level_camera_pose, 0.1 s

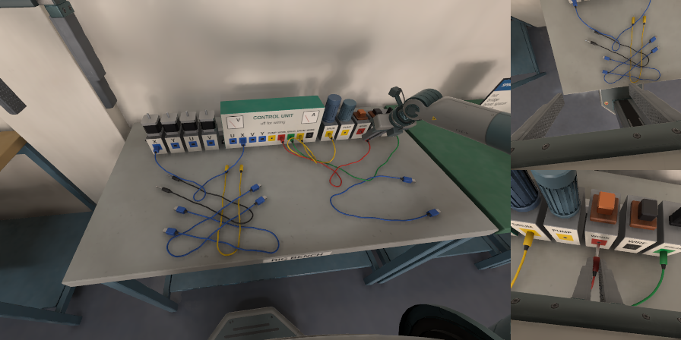R 456 538 647, -6 86 50, 99 0 11, 12. L -302 169 289, 0 100 0, 99 0 12, 128. Base. Camera 592, 0 75 66, 100 0 0
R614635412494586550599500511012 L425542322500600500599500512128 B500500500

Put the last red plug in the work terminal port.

R614634414494586550599500511000
